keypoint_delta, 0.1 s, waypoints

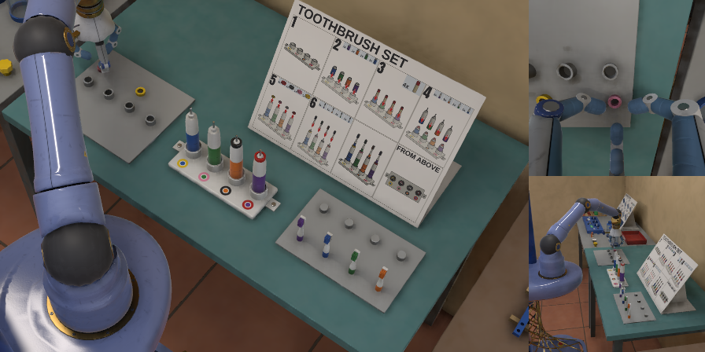R -319 1299 1206, 0 100 -1, -41 1 91, 33, tips 0 -24 132, 21 12 133, -21 12 133. Base. Camera 2186, 3 82 57, 100 -4 0

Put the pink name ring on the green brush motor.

R501503499501501499497500507t500500500i500500500m500500500 B500500500
